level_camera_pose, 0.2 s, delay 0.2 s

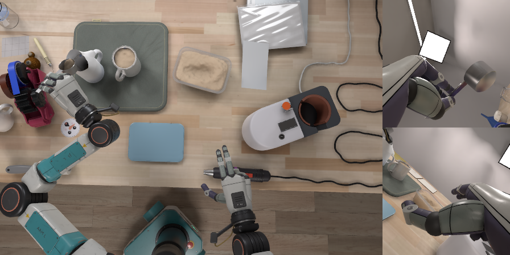R 94 871 -39, -10 87 49, -17 -50 85, 85, tips 82 26 99, 24 124 108, 4 129 114, -8 29 64, -16 31 56. L -402 811 228, -82 40 41, 6 78 -63, 0, tips 14 -40 122, 23 -53 121, 3 -51 123, -13 -47 119, -28 -50 106. Camera 1957, 0 99 11, 100 0 0
R523718240490587549483450585085t500500500i500500500m500500500r500500500l500500500 L400703307418540541506578437000t500500500i500500500m500500500r500500500l500500500

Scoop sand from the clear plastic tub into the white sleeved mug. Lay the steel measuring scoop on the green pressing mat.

Rt500501500r499500499l501500501 L400703307418540541506578438000t502469482i497506499m501505497r503508495
